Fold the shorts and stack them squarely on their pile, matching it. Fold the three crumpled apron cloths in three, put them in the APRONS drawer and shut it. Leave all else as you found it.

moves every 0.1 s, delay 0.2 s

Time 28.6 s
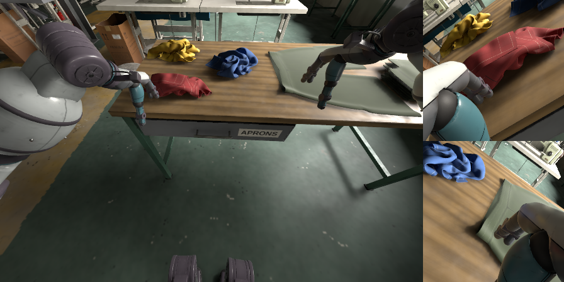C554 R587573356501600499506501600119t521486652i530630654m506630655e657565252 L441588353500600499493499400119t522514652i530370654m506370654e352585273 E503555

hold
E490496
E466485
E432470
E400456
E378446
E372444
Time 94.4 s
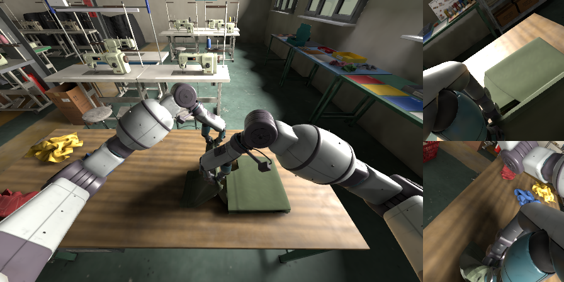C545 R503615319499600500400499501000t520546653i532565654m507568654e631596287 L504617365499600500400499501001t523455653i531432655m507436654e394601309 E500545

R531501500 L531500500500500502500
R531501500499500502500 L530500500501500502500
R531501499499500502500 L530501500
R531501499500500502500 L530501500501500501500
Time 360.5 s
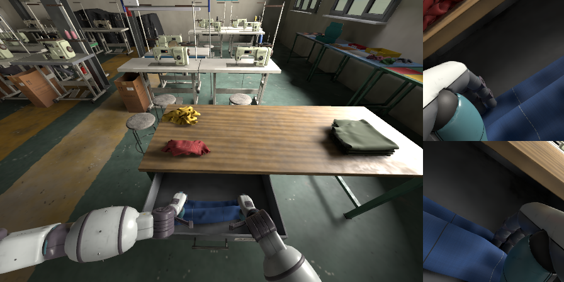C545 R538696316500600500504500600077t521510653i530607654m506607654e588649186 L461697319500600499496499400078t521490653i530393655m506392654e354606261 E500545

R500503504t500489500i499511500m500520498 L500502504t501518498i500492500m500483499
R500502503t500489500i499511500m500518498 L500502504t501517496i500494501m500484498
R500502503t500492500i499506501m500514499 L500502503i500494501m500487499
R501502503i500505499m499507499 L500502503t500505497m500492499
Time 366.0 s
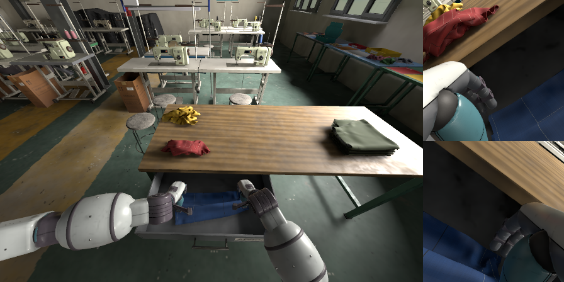C545 R540687332500600500497500600066t521515653i530601655m506602654e590652204 L461681325500600500496500400071t522488654i530397654m506397654e352600265 E500545

R500500500
hold
R500502500
R500507500
R500513500
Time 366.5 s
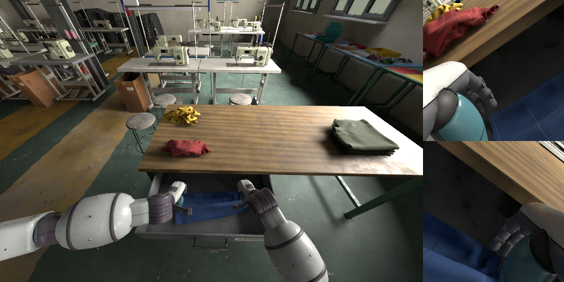C545 R540688332500600500497500600066t521515653i530601655m506602654e591652204 L461681325500600500496500400071t522488654i530397654m506397654e352600265 E500545

R500515500
R501514500
R500509500
R500506500
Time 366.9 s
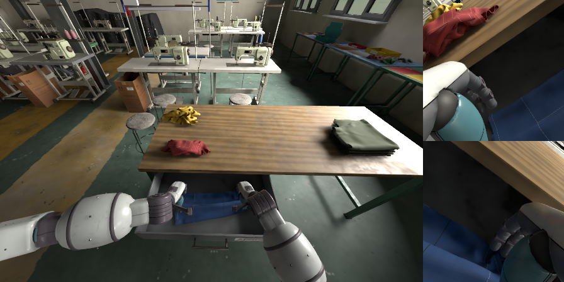C545 R540693332500600500497500600066t521515653i530601655m506602654e590652203 L461681325500600500496500400071t522488654i530397654m506397654e352600265 E500545

R500504500
R500503500
R500503500
R500503500
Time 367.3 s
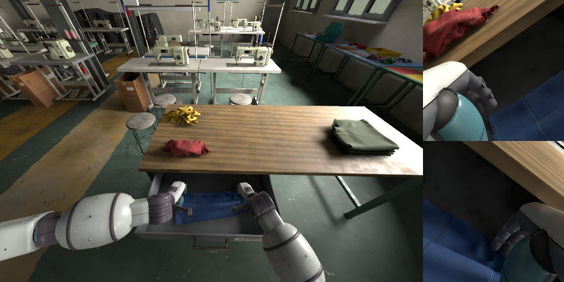C545 R540695332500600500497500600066t521515653i530601655m506602654e590652202 L461681325500600500496500400071t522488654i530397654m506397654e352600265 E500545

R500503500
R500504500
hold
hold
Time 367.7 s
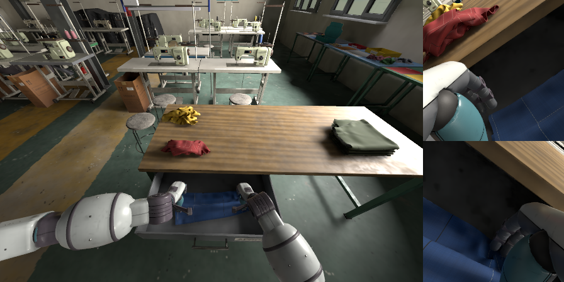C545 R540696332500600500497500600066t521515653i530601655m506601654e590652202 L461681325500600500496500400071t522488654i530397654m506397654e352600265 E500545

hold
Rt501498500i500501500m500502501 L500500500
R500503498t501494500i500505500m499506501
R500503497t501489499i500508500m499511501
R500503496t500485499i500510500m499516500
R501503497t500483499i500511500m500519500
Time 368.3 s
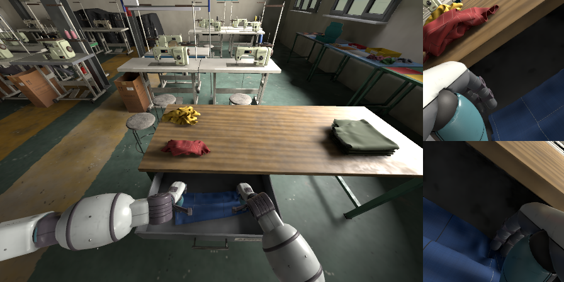C545 R540696332500600501497499600071t522512653i530604655m506603654e590652202 L461681325500600500496500400071t522488654i530397654m506397654e352600265 E500545

R501503497t500483499i500511500m500520500
R500503496t500486499i500511500m501520499
R500503496500500500500t500493500i500510500m501518498
R500503496t500497500m501515498
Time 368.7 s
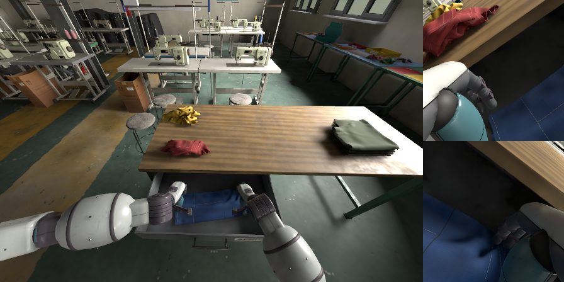C545 R540696331500600501497499600111t522491652i530619655m505625654e590652201 L461681325500600500496500400071t522488654i530397654m506397654e352600265 E500545

R500503497i500505499
R500502497i500503499m500503500
R500502497i500503499m500498501
R501502497m500495501
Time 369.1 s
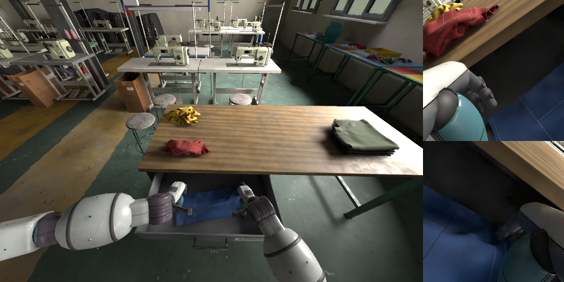C545 R540697329500600502497498600119t522486652i530629654m506643652e590652199 L461681325500600500496500400071t522488654i530397654m506397654e352600265 E500545

R501502497m500493502
R500503496m499491502
R500503496i499500500m499490502
R500504496i499499500m500490502
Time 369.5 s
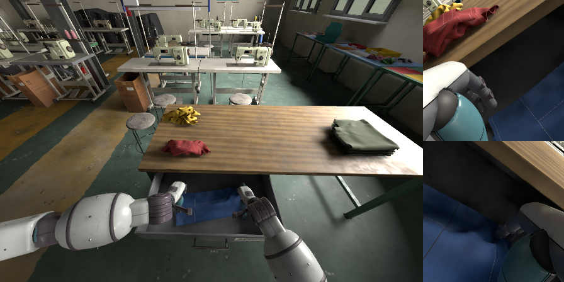C545 R540697328500600502497498600119t521486652i530631653m506639653e590651197 L461681325500600500496500400071t522488654i530397654m506397654e352600265 E500545

R501504496499500500500t500501500i500499500m500490502
R501504496m500490502
R500504495m500490502
R500504496
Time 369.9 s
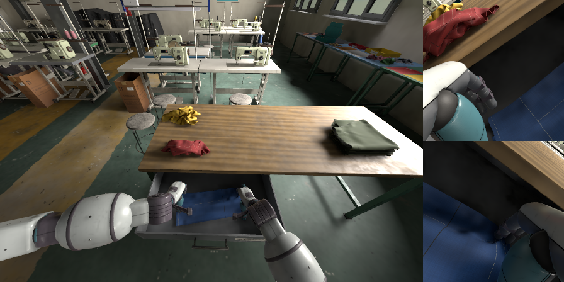C545 R541697327501600503497497600119t522487652i530630653m505634654e590651196 L461681325500600500496500400071t522488654i530397654m506397654e352600265 E500545

R500504496m501492502
R500504496498500501500t500499500
hold
R500504497498500500500
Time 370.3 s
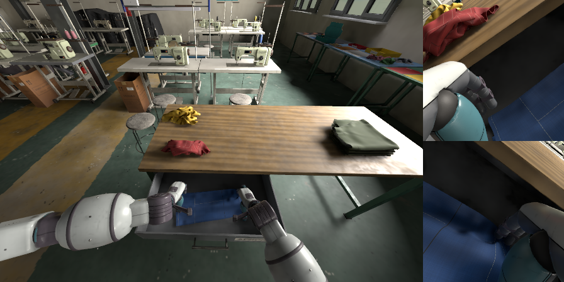C545 R541697326501600504497496600119t521487652i530630653m506630654e590651194 L461681325500600500496500400071t522488654i530397654m506397654e352600265 E500545

hold
hold
R500504499t500500499m500496501
hold
hold
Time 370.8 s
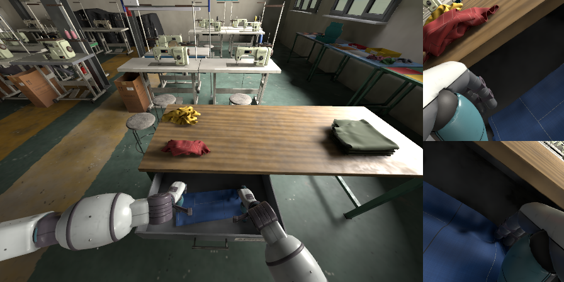C545 R541697326500600504497496600119t521486652i530630653m506629655e590650193 L461681325500600500496500400071t522488654i530397654m506397654e352600265 E500545

Rt500500501
Rm500497501
hold
R500500500500500500500
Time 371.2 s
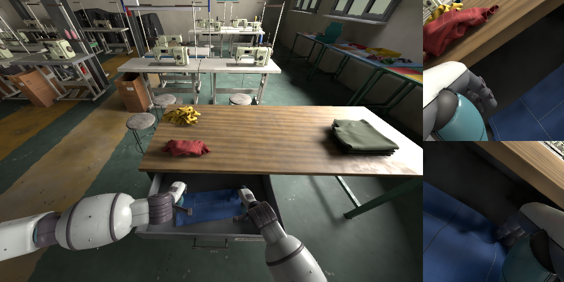C545 R541697326500600504497496600119t521486651i530630653m506629655e590650193 L461681325500600500496500400071t522488654i530397654m506397654e352600265 E500545

R500498500499500500500m499498500
R500495499497500500500m499499500
R500491500
R500490500m500503500
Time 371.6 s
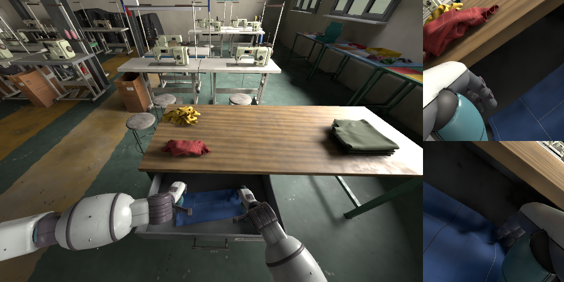C545 R541696325500600504497496600119t521487652i530630653m506627655e590650193 L461681325500600500496500400071t522488654i530397654m506397654e352600264 E500545

R500492500
hold
hold
hold
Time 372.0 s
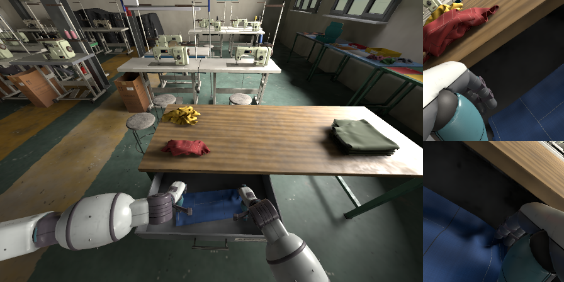C545 R541693325500600502497498600119t521487652i530630653m505629655e591650195 L461680325500600500496500400071t522488654i530397654m506397654e352600264 E500545

R500498500t500507501i500493501m500498499
R500494501t500510501i500489501m500495499
R500489502t500512501i500488501m500492500
R500486502499500500500t500511500i500490500m500490500
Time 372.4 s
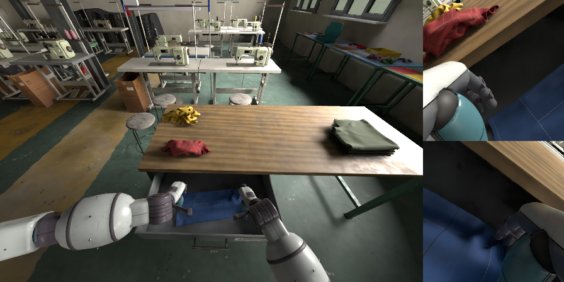C545 R541692325500600502497498600116t522491653i530625654m505628655e591650195 L461681325500600500496500400071t522488654i530397654m506397654e352600264 E500545

R500485502t500511500i500490500m500489500
R500484503t500511500i500489500m500489500
R500485502499500501500t500511500i500489500m500489500
R499484502t500511500i500489500m500489500
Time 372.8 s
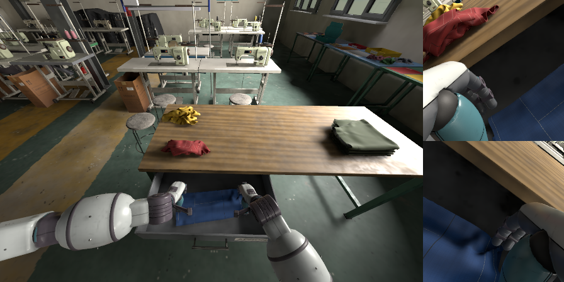C545 R541686326500600501497499600088t522505653i530611654m505616654e591651197 L461681325500600500496500400071t522488654i530397654m506397654e352600264 E500545

R500484502499500500500t500511500i500489500m500489500
R500485503t500509500i500495500m500489500
R500488502t500502500i500495500m500490500
R500492501t500501500m500495500
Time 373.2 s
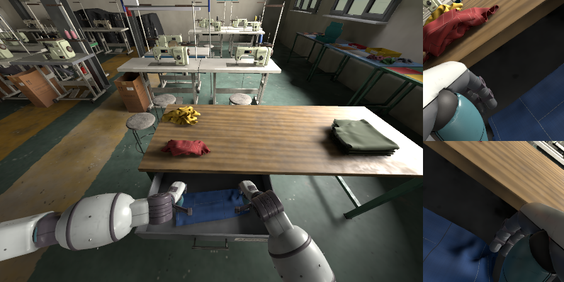C545 R541680327500600500497500600060t522519653i530597654m505602654e591651200 L461681325500600500496500400071t522488654i530397654m506397654e352600265 E500545

Rt500498500i500499500m501500500
Rt500507499i500496499m500499499
Rt499500500i500499500m500498500
Rt500501500m500499500
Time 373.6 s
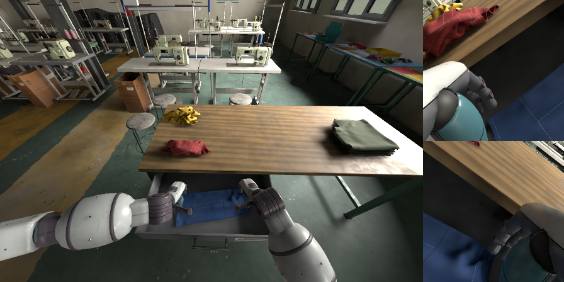C545 R541677328500600500497500600053t522521653i530593654m506595654e591651202 L461681325500600500496500400071t522488654i530397654m506397654e352600264 E500545

R500500501t500508499i500495500m500497500
R500501504t500503500i500498500m500498500
R499503507t500504500i500497500m500495500
R499506512500501500500t500503500i500498500m500499500
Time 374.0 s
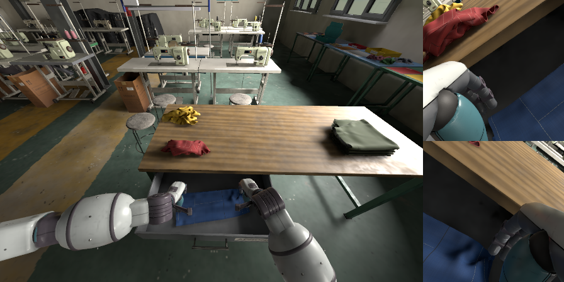C545 R541677328500600500497500600043t522527653i530589654m506592654e591652203 L461681325500600500496500400071t522488654i530397654m506397654e352600265 E500545

R499509515t501515497i500490498m500496499
R499511515501502500500t500500501i500499500m500498500
R499512514t500504500i500497500m500497500
R499512512t499493502i500505502m500500501
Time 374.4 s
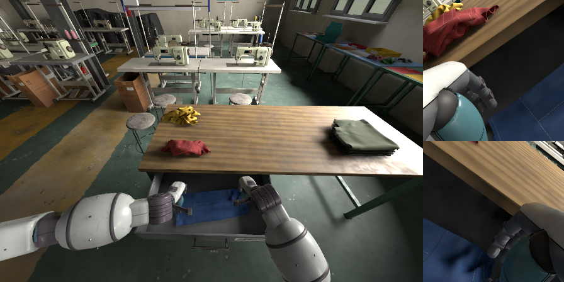C545 R540680333500600500498500600031t522535652i530584653m506589654e590653206 L461681325500600500496500400071t522488654i530397654m506397654e352600264 E500545

R499513510501501500500i500503501
R499515508
R499516506
R499513505t500499500
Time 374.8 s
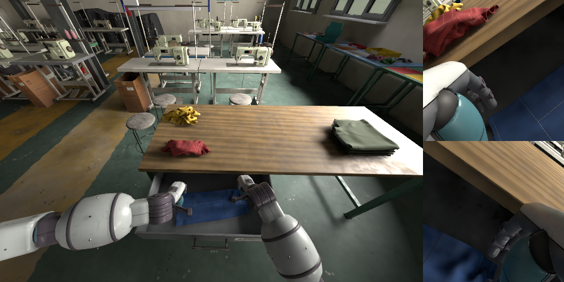C545 R540685338500600501500499600038t521529653i530588655m506588655e587654208 L461681325500600500496500400071t522488654i530397654m506397654e352600264 E500545

R499509503
R500504501
hold
hold
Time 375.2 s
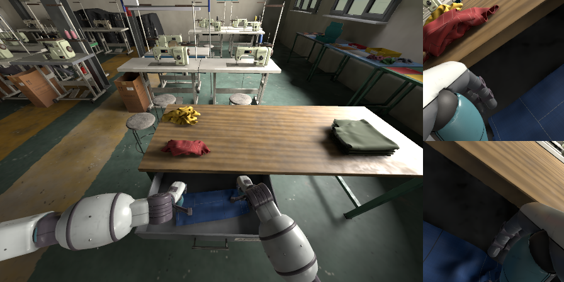C545 R540690340500600501500499600039t521528654i530588655m506588655e586654209 L461681325500600500496500400071t522488654i530397654m506397654e352600264 E500545

R500500500
R500501500
R500505500
R500510500
R500513500
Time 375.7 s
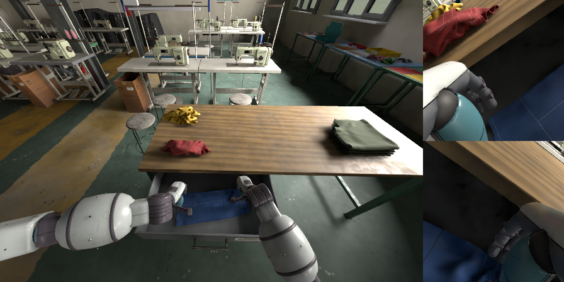C545 R540690339500600502500498600040t521528654i530588655m506588655e586654209 L461681325500600500496500400071t522488654i530397654m506397654e352600264 E500545

R500512500
R500509500
R500506500
R500504500
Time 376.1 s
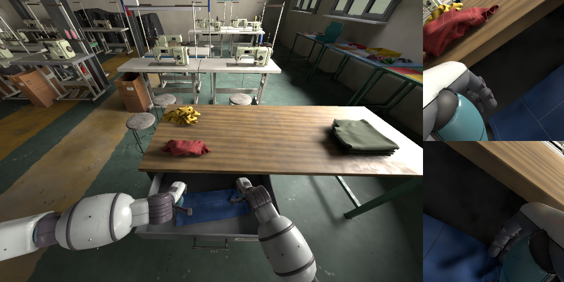C545 R540695339500600501500499600040t521528654i530588655m506588655e586654208 L461681325500600500496500400071t522488654i530397654m506397654e352600264 E500545

R500505500
R500504500t501499500
hold
hold
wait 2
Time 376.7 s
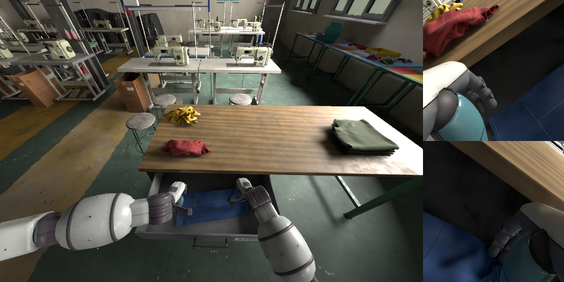C545 R540696340500600501500499600040t521528653i530588655m506588655e585654208 L461681325500600500496500400071t522488654i530397654m506397654e352600265 E500545

R500503499t502496500i500503500m500504500
R500503498t502492500i500507500m500508500
R500504497t502486500i500509500m500513500
R500503496t501482500i500510500m500513500
R500503496t501480499i500511500m500510500
R500504496t501479499i500511500m500508500
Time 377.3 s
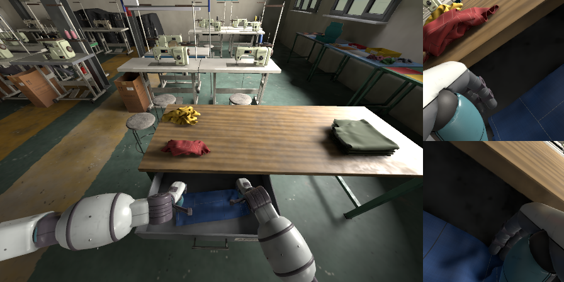C545 R540696339500600501500499600052t522523653i530595655m506596655e585654208 L461681325500600500496500400071t522488654i530397654m506397654e352600265 E500545

R501503497t501484499i500508500
R501503497t500490499m500503500
R500503497t500496500
R500502496t499501500
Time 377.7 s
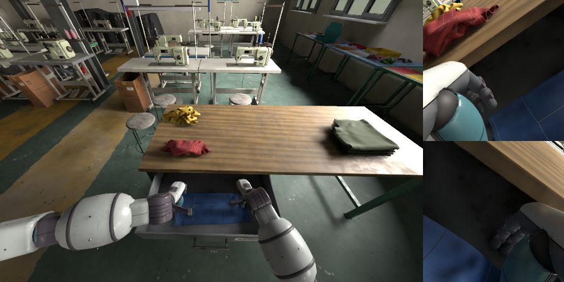C545 R540696338500600501500499600088t522499652i530608655m506608655e585654206 L461681325500600500496500400071t522488654i530397654m506397654e352600265 E500545

R500503496t500504501
R501503497t500506501
R500503497t500506501
R500503497t500507501
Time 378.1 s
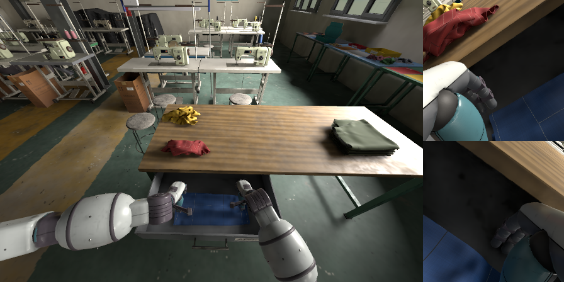C545 R540696336500600501500499600091t522497652i530609655m506609655e586654205 L461681325500600500496500400071t522488654i530397654m506397654e352600265 E500545

R500503497t499507501
R501504497t500507501
R501504497t500507500
Rt500507500
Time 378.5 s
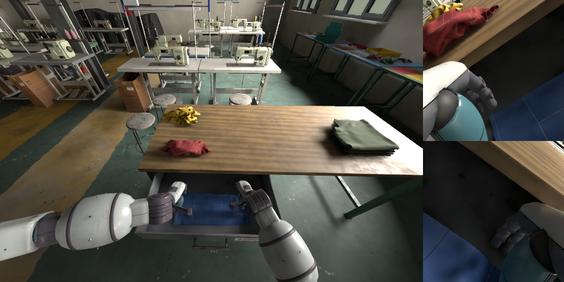C545 R539696335500600500500500600086t521503653i530609655m506609655e586654204 L461681325500600500496500400071t522488654i530397654m506397654e352600265 E500545

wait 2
Rt500505501
R501503500 L500499501
R501496500t500506501 L499493500
R501488500 L498484500
